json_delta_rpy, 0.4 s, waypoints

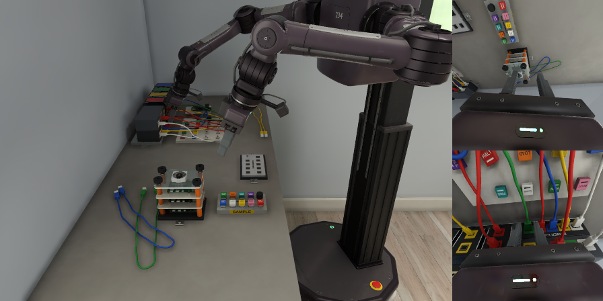R 647 -385 55, 36 -10 -93, 26 97 -1, 24. L 556 293 248, 33 -17 -93, 47 88 1, 40. Base. Camera 712 1038 640, -18 -86 -47, -97 22 -3

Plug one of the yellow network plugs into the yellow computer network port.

{"right": {"position": {"x": -56.7, "y": 18.5, "z": 72.7}, "rotation": {"roll": 0.0, "pitch": -0.6, "yaw": 14.3}, "grip": 0.31}, "left": {"position": {"x": -1.1, "y": 0.7, "z": 0.4}}}
